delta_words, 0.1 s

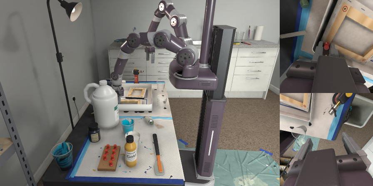R 83 408 1636, -1 100 1, -38 -1 93, 94. L -179 602 1174, -8 100 5, 98 7 19, 23. Base. Camera 648, -1 41 91, 100 2 0

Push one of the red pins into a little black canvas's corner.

R right 0 L up 1 near 1 tipnear 2 ccw 2 tipright 2
